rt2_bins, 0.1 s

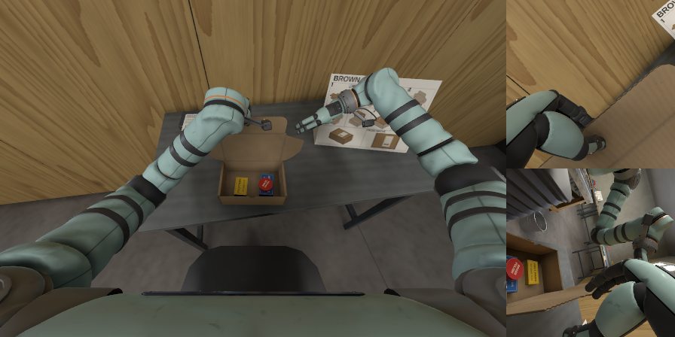R 504 -169 1045, 26 46 -85, -52 80 28, 49, tips 13 8 105, 18 70 105, 3 70 105. L 499 17 1076, 26 -13 -96, -97 0 -26, 0, tips 13 -35 104, 18 -45 105, 3 -45 105. Base. Head 0 53. Camera 101 -1 1424, 55 0 -83, 0 -100 0

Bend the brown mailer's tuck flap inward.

0 128 128 128 128 128 128 99 128 128 128 128 128 128 128 128 128 127 128 128 127 121 128 255 128 128 128 128 128 128 128 128 128 128 128 128 128 128
